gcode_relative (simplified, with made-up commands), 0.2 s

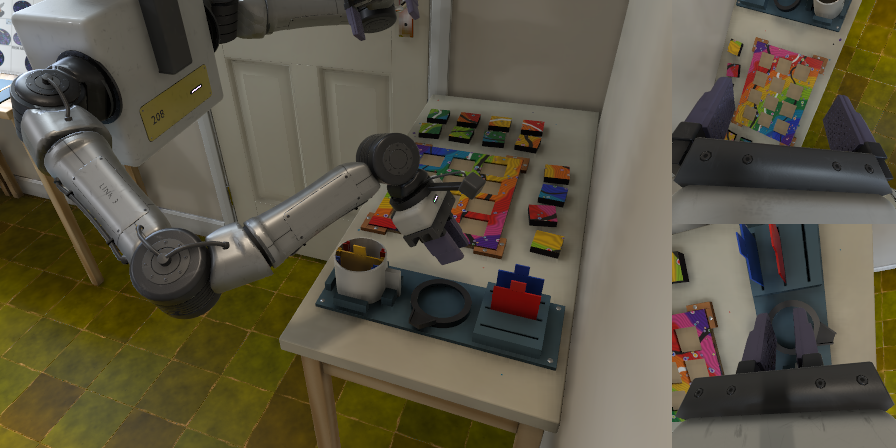R 670 -139 138, 58 0 -82, 1 -100 0, 22. L 460 162 365, 41 -54 -74, -91 -20 -36, 94. Base. Camera 803 -767 697, -36 70 -62, 91 40 -8

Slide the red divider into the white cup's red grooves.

T1 G91 G1 X41.2 Y-0.1 Z-2.1
